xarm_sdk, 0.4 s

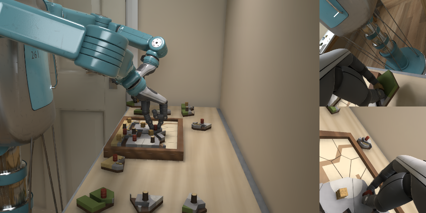R 461 57 64, 5 3 -100, 96 28 5, 0, tips 15 37 125, 16 60 126, 7 44 70. L 400 308 97, 1 0 -100, 70 71 0, 2, tips 15 -34 125, 16 -58 126, 6 -44 70. Base. Camera 421 -944 377, 5 97 -24, 100 -5 2
right.set_servo_cartesian([461.3, 57.5, 64.0, 177.1, -0.7, 106.5])
right.set_gripper_position(4)
right.move_thumb(15.0, 36.5, 124.6)
right.move_index(15.9, 59.9, 125.7)
right.move_middle(6.5, 43.9, 69.6)
left.set_servo_cartesian([399.7, 307.5, 96.9, 179.9, 0.4, 135.6])
left.set_gripper_position(14)
left.move_thumb(15.3, -34.5, 124.6)
left.move_index(16.3, -58.2, 126.0)
left.move_middle(6.2, -43.8, 69.8)
base.move(0.0, 0.0, 0.0)

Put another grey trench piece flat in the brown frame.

right.set_servo_cartesian([460.8, 57.6, 62.8, 177.1, -0.7, 106.5])
right.set_gripper_position(15)
right.move_thumb(15.1, 35.0, 124.5)
right.move_index(15.7, 61.1, 125.7)
left.set_servo_cartesian([405.3, 297.9, 112.9, 179.9, 0.3, 147.2])
left.set_gripper_position(0)
left.move_thumb(15.8, -37.5, 123.8)
left.move_index(16.7, -55.0, 125.1)
left.move_middle(6.1, -43.7, 69.6)
